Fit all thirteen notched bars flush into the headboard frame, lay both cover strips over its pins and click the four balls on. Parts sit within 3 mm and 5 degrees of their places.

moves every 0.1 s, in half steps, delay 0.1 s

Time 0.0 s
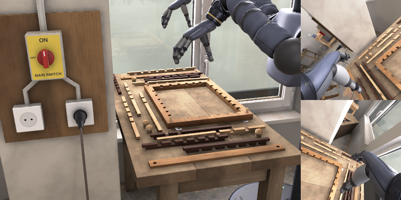C522 R535564641500600500400500496096t515488623i521606624m504606625r487607622l472604602e624511692 L540574525500600500600500504096t515512623i521394624m504394625r487393622l472396602e594556457

hold
B500500502
B500500507
B500500514
B500500522
L501500498 B500500529
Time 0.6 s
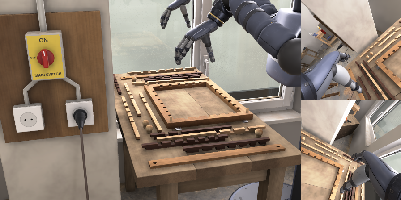C522 R533564638500600500400500493096t515488623i521606624m504606625r487607622l472604602e621511691 L541574522500600500600500507096t515512623i521394624m504394625r487393622l472396602e596556456

R499500497 B500500535
L501500498 B500500541
L501500498 B500500547
R501498498 B500500553
B500500558
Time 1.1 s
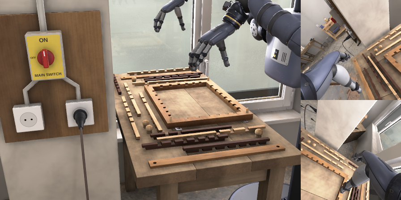C522 R525564617500600500403500477096t515488623i521606624m504606625r487607622l472604602e605511684 L551574504500600500597500523096t515512623i521394624m504394625r487393622l472396602e615556447

R501500498 L501500498 B500500563
R501500498 B500500567
L503500499 B500500571
B500500574
B500500577
